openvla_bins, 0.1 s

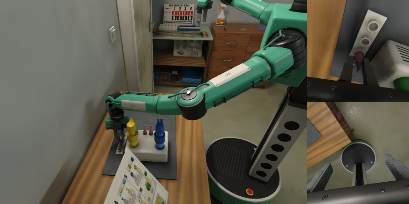R 286 -476 1066, 2 79 62, 48 -55 68, 110. L -169 192 909, 5 95 31, 100 -8 6, 19. Base. Camera 764, -2 -79 -62

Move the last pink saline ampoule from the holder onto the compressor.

128 128 128 128 128 128 255 128 128 128 128 128 128 23 128 128 128
